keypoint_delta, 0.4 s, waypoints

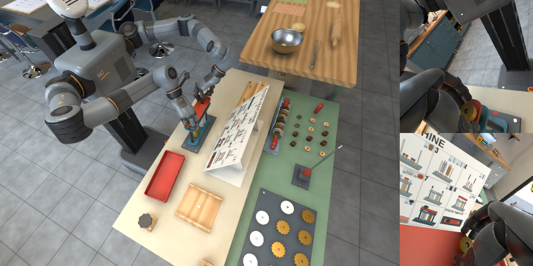R -78 646 471, 0 100 0, 57 0 -82, 36, tips 17 20 123, 26 73 125, 6 73 125, -13 40 67. L -8 644 624, 1 100 0, 94 -1 35, 36, tips 17 -20 123, 26 -73 124, 6 -73 125, -13 -40 67. Base. Camera 857, -4 85 53, 100 5 0

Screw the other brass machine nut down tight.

R499500500486499464513500539t500504500i500497500m500494500r500500500 L499499500467501522533500476t500496501i500504501m500506500r500500500 B500500500
